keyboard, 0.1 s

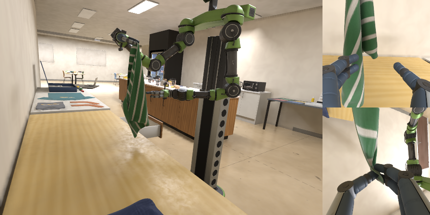R -165 -148 1154, 85 29 -45, 47 0 88, 0, tips 0 -2 141, 12 4 144, -12 5 145. L -67 173 1254, -91 4 -41, -41 0 91, 71, tips 0 45 145, 12 -44 146, -12 -43 146. Base. Camera 1309, 2 21 98, 100 -7 0

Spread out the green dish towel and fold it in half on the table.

-
